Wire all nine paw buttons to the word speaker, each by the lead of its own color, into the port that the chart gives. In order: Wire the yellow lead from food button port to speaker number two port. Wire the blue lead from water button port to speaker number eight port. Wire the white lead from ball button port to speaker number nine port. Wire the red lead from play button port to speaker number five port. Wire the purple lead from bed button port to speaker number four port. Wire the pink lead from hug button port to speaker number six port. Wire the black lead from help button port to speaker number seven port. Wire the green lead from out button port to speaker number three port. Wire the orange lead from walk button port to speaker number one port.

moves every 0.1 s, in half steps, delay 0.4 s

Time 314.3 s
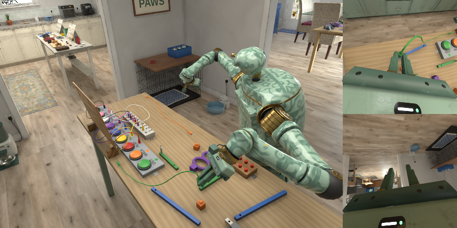C530 R535673640537571560415500552033e572616648 L513654395430571488482500598011e613645379

hold
hold
hold
L498500502 B500500501
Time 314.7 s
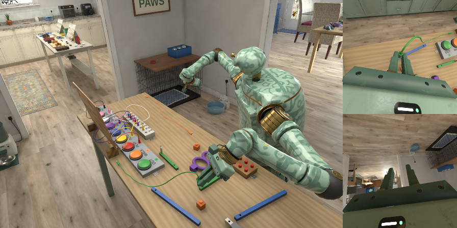C530 R535673640537571560415500552033e572616648 L513654395430571488482500598011e613645379

L496500504500502500500 B500500503
L494498504 B500500504
L494498506 B500499504
L494498508500502500500 B500499504
L492498510 B500500505
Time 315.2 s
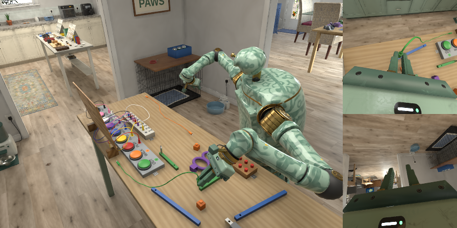C530 R535673640537571560415500552033e572616648 L513654395430571488482500598011e613645379

L490500508500502500500 B500500507
L488500508500504502500 B500499508
L488498510500504502500 B500499508
L488498512500504500500 B500499508
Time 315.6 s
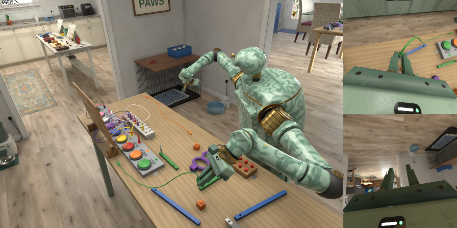C530 R533673639536571560414500551033e570616647 L513654395431571488482500598011e614644379

L486500512 B500499509
L482500514500504500500 B500499511
L482498516500504500500 B500499511
L482498516500506500500 B500498512
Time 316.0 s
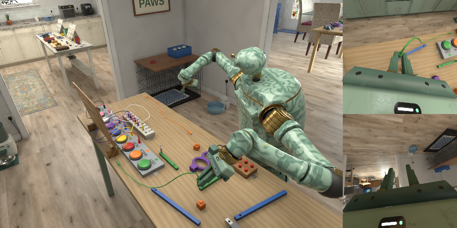C530 R530673637534571561413500549033e566616646 L513654395430571488482500598011e615642378

L480500518500506500500 B500498513
L480500518500506502500 B500499513
L478498518 B500499514
L478498518500506500500 B500498515
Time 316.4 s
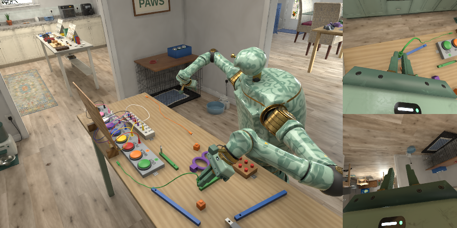C530 R527673635533571562412500547033e563616645 L513654395431571487482500598011e615640378

L476498522500506500500 B500498515
L476498524500506500500 B500498515
L474500522500506500500 B500498516
L472500522500508500500 B500498517
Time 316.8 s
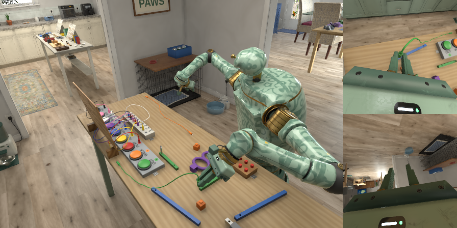C530 R522673631530571564410500543033e558616642 L513654395430570487482500598011e616637377

L472498524500508500500 B500498518
L472498526500508502500 B500498519
L470498526502508502500e470478500 B500498519
L470498526500508500500e470476504 B500498519
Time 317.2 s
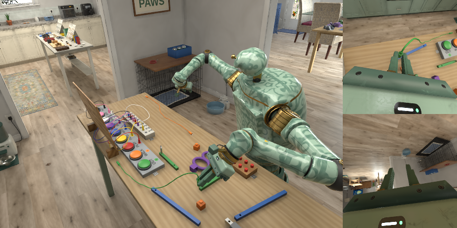C530 R517673627527571565408500539033e552616640 L513654395431571487482500598011e617633377

L470500528500508500500e468478504 B500498520
L468500528500508500500e466480504 B500498521
L466498528500508500500 B500498521
L466498528500508502500 B500497521
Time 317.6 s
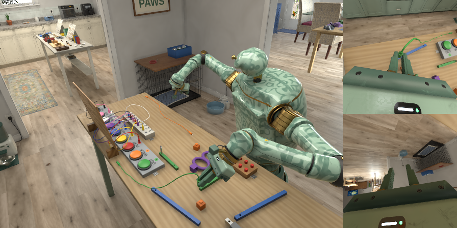C530 R510673621523571566406500533033e545616636 L513654395430571488482500598011e618629377

L466498530500508502500 B500497521
L466498530500508500500 B500498522
L464498530500508500500 B500498523
L464500530500510500500 B500497523
